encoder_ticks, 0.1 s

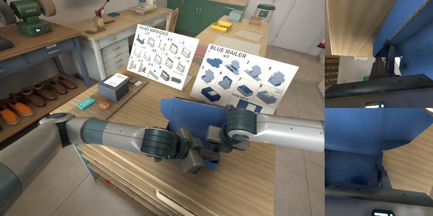R joints 92 39 -105 121 -115 77 -92, 584 -166 24, 31 -1 -95, -3 -100 0, 9. L joints 61 23 -78 126 -145 58 38, 511 -149 83, 36 -76 -55, 90 43 0, 0. Torso joints 710. Base. Camera 188 2 576, 71 12 -69, 22 -97 6
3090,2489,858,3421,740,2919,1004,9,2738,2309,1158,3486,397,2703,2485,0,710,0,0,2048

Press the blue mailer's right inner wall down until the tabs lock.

3086,2488,856,3420,740,2917,1009,0,2760,2352,1167,3541,430,2723,2494,0,710,0,0,2048
